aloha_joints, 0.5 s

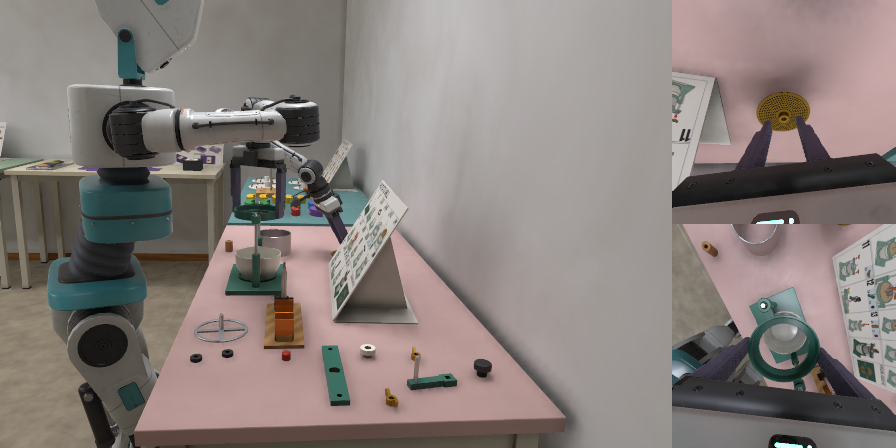R joints 95 22 -87 113 -83 93 52, 358 -41 195, -1 0 -100, 62 -78 0, 121. L joints 90 9 -123 55 88 -42 49, 698 99 44, 47 -5 -88, 10 99 0, 46. Torso joints 385. Base. Camera -62 -1310 474, 45 87 -23, 89 -45 4
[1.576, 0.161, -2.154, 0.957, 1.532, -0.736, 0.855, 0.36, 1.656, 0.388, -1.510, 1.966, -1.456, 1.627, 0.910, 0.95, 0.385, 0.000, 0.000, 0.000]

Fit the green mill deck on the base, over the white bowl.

[1.576, 0.161, -2.154, 0.958, 1.532, -0.736, 0.856, 0.36, 1.559, 0.390, -1.597, 1.979, -1.588, 1.548, 0.916, 0.86, 0.385, 0.000, 0.000, 0.000]
